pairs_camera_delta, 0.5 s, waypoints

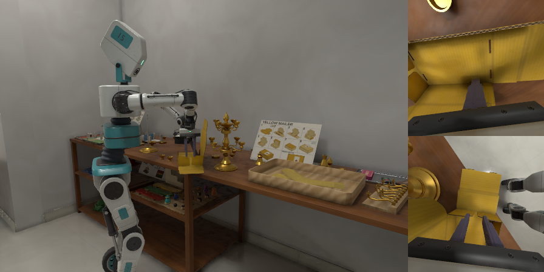R -86 117 1671, 1 98 17, -99 2 -10, 38. L -53 133 1863, 37 93 7, -10 -3 99, 0. Base. Camera 483, 0 -99 -17

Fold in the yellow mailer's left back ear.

R: position x=+2 y=+8 z=+0 rotation rx=-0.2 ry=+0.0 rz=+0.2 grip=+1 | L: position x=-13 y=-37 z=-3 rotation rx=+0.7 ry=+6.7 rz=+2.4 | base forward=+0 left=+0 turn_left=+0.0
